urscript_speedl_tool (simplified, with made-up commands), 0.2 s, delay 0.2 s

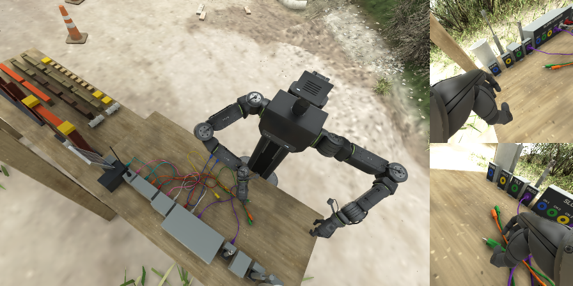R 284 1152 343, 33 94 -8, -24 0 -97, 15, tips 14 20 91, 14 59 92, 5 37 62, -8 34 56, -18 33 50. L 561 1010 169, -20 97 17, 63 0 77, 15, tips 14 -20 90, 14 -59 91, 5 -36 62, -8 -34 55, -18 -33 50. Base. Camera 1182, 8 85 52, 100 -9 0

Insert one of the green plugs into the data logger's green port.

right: speedl(in_tool([-0.014, -0.001, 0.037, 0.00, 0.00, 0.00]), a=5)
right: rq_move(207)
right: set_thumb([0.000, 0.000, 0.000])
right: set_index([0.000, 0.000, 0.000])
right: set_middle([0.000, 0.000, 0.000])
right: set_ring([0.000, 0.000, 0.000])
right: set_little([0.000, 0.000, 0.000])
left: speedl(in_tool([0.000, 0.000, 0.000, 0.00, 0.00, 0.00]), a=5)
left: rq_move(206)
left: set_thumb([0.000, 0.000, 0.000])
left: set_index([0.000, 0.000, 0.000])
left: set_middle([0.000, 0.000, 0.000])
left: set_ring([0.000, 0.000, 0.000])
left: set_little([0.000, 0.000, 0.000])
set_base([0.000, 0.000, 0.00])
